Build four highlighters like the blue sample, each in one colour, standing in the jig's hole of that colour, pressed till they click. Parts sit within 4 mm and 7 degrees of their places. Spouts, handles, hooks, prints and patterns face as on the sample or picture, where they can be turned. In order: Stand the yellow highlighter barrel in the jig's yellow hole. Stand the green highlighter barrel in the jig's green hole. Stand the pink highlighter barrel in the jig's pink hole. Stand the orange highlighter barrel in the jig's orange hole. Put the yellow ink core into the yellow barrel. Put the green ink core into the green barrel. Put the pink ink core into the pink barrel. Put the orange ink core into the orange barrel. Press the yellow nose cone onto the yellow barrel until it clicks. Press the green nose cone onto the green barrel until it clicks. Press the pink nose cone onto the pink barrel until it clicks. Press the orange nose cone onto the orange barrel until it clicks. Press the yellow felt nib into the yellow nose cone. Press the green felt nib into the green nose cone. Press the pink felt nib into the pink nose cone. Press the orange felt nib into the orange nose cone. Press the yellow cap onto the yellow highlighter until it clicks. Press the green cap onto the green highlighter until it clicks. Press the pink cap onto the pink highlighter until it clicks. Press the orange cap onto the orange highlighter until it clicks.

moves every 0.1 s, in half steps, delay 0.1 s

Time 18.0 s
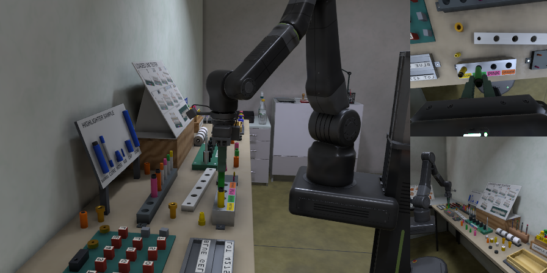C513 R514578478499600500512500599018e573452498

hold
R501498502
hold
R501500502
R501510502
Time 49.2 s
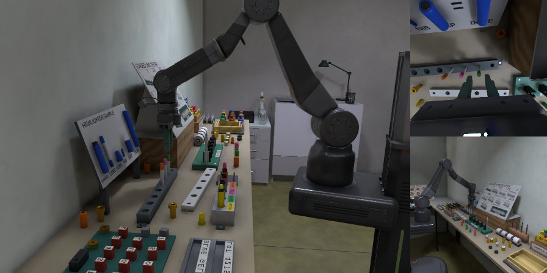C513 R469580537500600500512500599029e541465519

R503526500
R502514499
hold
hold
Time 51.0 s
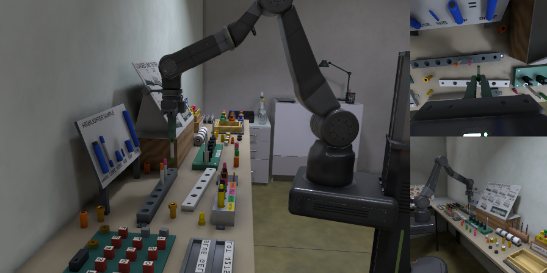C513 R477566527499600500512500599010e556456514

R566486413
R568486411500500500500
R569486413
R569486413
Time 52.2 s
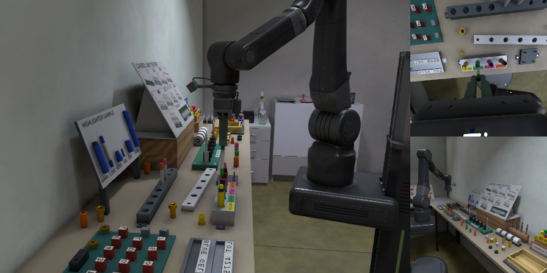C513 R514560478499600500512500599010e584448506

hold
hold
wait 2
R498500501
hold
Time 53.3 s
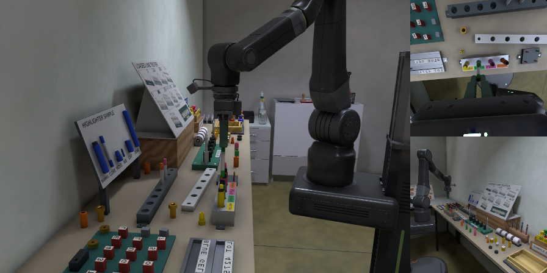C513 R514561477499600500512500599010e584448505

R500530503
R501546502
R501564502
R500572500
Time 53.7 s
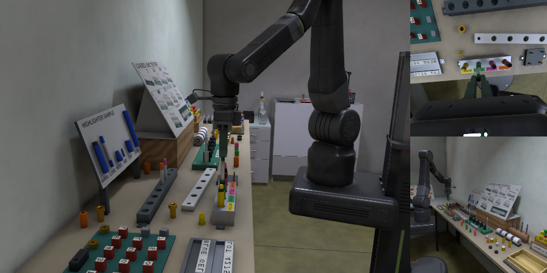C513 R514569478500600500512500599010e579450502

R501570502
R501550502
R501530502500500500519
R501512502
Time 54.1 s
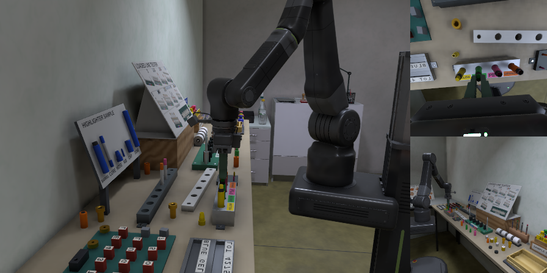C513 R514584477500600500512500599010e570453496

hold
hold
hold
hold
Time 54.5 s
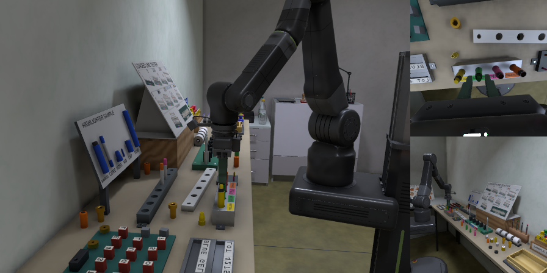C513 R514585477500600500512500599029e568454495

hold
R501482502
R497466505
R483466521
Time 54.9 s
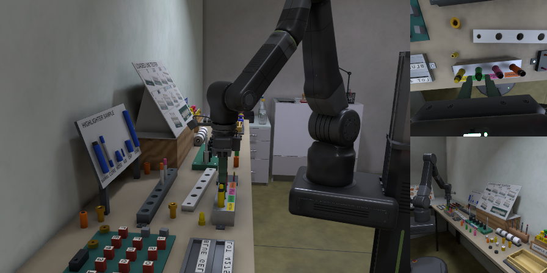C513 R514584477500600500512500599029e569453495

R465476540
R446488557
R435496569
R429500575
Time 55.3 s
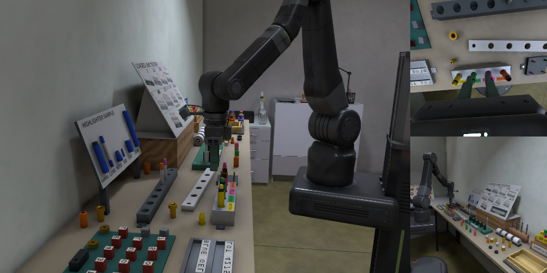C513 R506578485500600500512500599029e568453500

R429500575
R429500575
R429498575
R431498577
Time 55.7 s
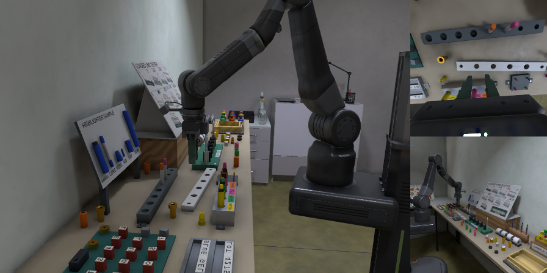C513 R490579501500600500512500599029e558457505

R429500575
R433500570
R442498563
R460500546
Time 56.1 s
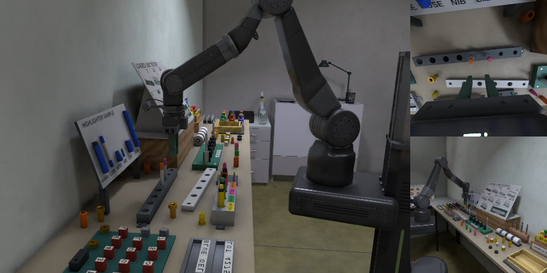C513 R474579518500600500512500599029e546462511

R477504528
R490502513
hold
hold
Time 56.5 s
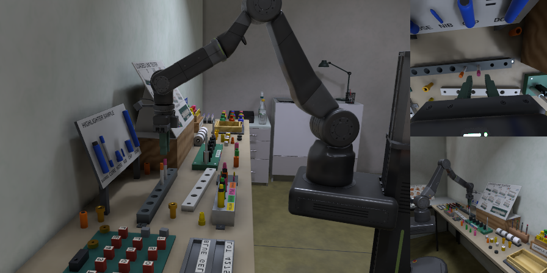C513 R468579525500600500512500599029e541465514

hold
hold
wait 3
R503512500
R503526500
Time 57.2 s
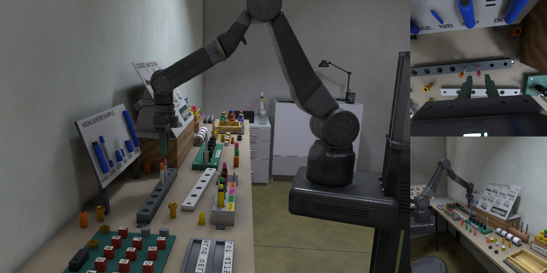C513 R468579525500600500512500599029e541465514

R503532500
R503528500
R503514500
hold
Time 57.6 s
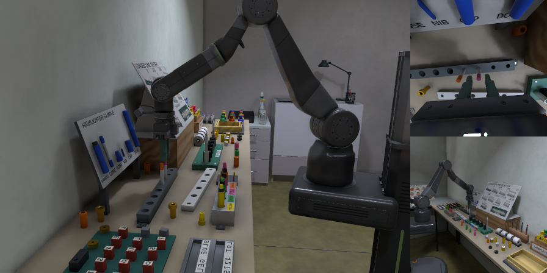C513 R468586525500600500512500599029e538467513

hold
R503498500500500500480
hold
hold
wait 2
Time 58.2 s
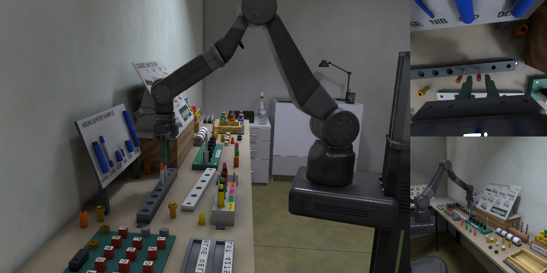C513 R468586525500600500512500599018e538467513

hold
hold
R503500500500500500497
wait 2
R503480500
R503460500
R504436499
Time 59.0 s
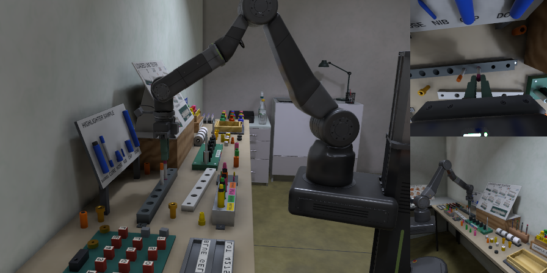C513 R468583525500600500512500599010e539467513

R511422494
R533424477
R558440460
R576460448
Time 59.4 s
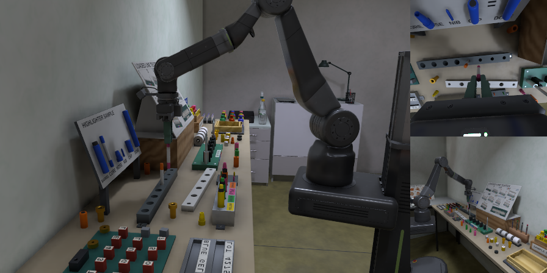C513 R473568521500600500512500599010e548460513

R584476442
R586482438
R588484437
R589484438
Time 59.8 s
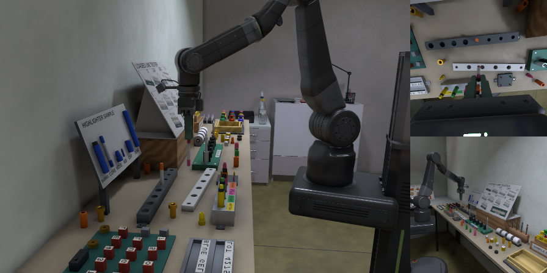C513 R493562506500600500512500599010e570451509

R587484439
R581484442
R573488448
R554496463
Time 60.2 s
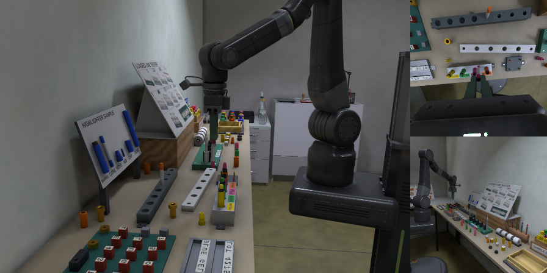C513 R509560495500600501512499599010e582448509

R531506478
R513506490
hold
hold
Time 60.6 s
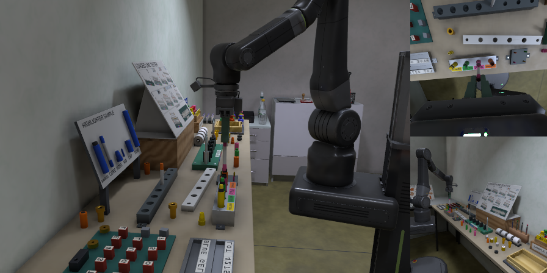C513 R516560490500600500512500599010e588447510

hold
hold
hold
R500500503
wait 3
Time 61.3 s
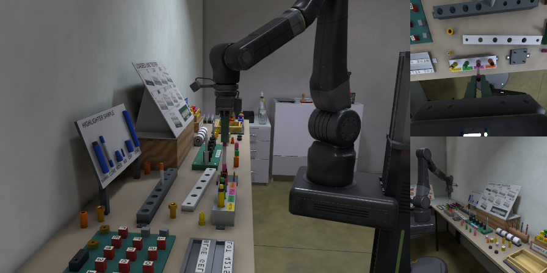C513 R515560490500600500512500599010e587447510

R500510500
R503520500
R503526500
R500528500
R500548500
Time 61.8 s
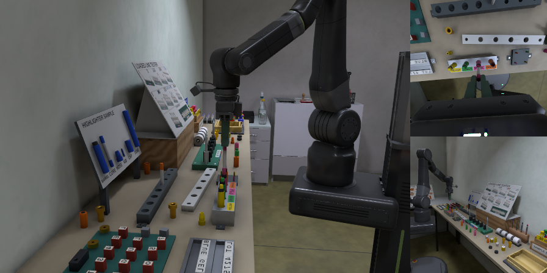C513 R515565490500600500512500599010e584448508

R501566502
R501572502
R501568502
R501550502
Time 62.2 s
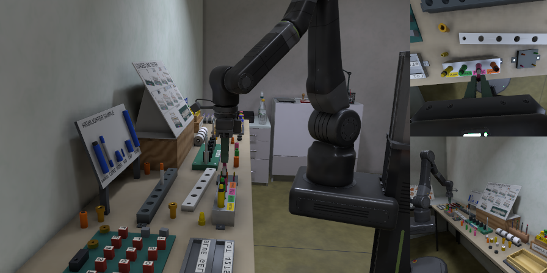C513 R515577490500600500512500599010e576450504

R501530502498500501519
R501512502
hold
hold
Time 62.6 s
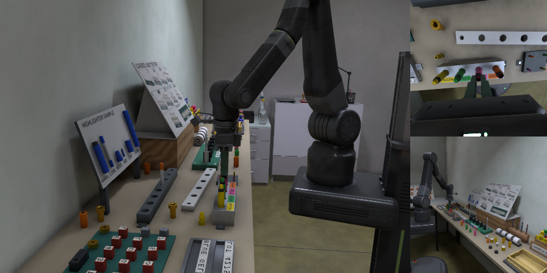C513 R515585490500600500512500599010e570452501

hold
hold
R501500502
hold
